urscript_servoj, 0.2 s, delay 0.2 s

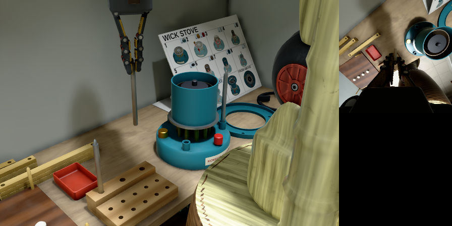R joints 14 -2 28 105 1 48 21, 490 -107 287, 0 1 -100, -58 -81 -1, 9. Torso joints 273. Camera -80 435 564, 57 -68 -46, -77 -64 -1
servoj([0.2388, -0.0262, 0.4894, 1.8333, 0.0179, 0.8436, 0.3690])
rq_move(238)
set_torso([0.273])

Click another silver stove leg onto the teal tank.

servoj([0.4035, 0.0672, 0.4546, 1.7120, 0.0058, 0.9013, 0.2120])
rq_move(255)
